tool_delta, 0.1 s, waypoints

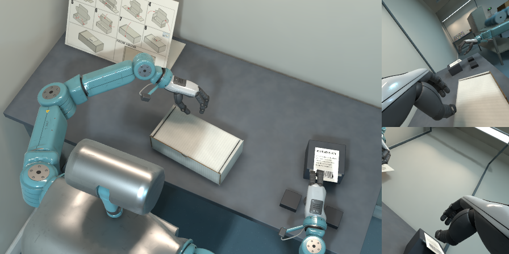R 343 1518 743, 14 53 84, 15 -85 51, 24, tips 15 28 125, 21 66 125, 4 67 125. L -10 1490 981, 26 94 -22, -96 28 2, 30, tips 15 -25 124, 21 -70 126, 4 -70 125. Base. Camera 2454, -1 85 52, 100 1 0

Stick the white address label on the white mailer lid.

R460461520492498495499t501500499i500500500m500500500 L501476501486495521500t500500500i500501500m500500500 B500500500
